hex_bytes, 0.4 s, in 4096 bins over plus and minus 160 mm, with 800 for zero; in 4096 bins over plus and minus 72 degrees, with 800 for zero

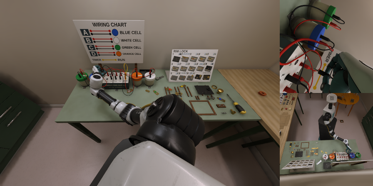R -294 481 645, 39 28 88, -91 0 41, 0, tips 18 36 106, 19 56 108, 6 45 63, -10 43 56, -22 41 51. Base. Head -60 50. Camera 658, 1 77 64, 100 -1 0

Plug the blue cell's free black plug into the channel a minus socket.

90E7E2867800800800FFF800800800800800800800800800800800800800800800800800800800800
